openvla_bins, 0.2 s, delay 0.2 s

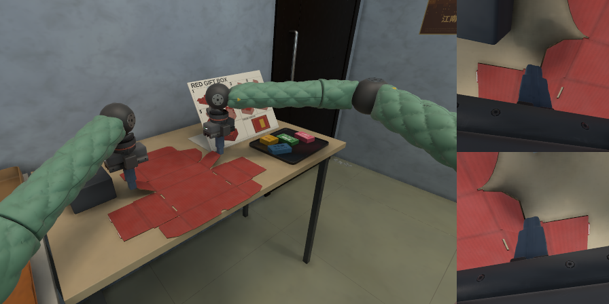R -31 -5 955, 2 89 46, 77 -31 56, 0. L -291 99 765, 1 89 46, 77 -30 57, 0. Base. Camera 485, -2 -89 -46

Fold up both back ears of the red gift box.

128 134 132 128 128 128 1 128 135 132 128 128 128 0 128 128 128
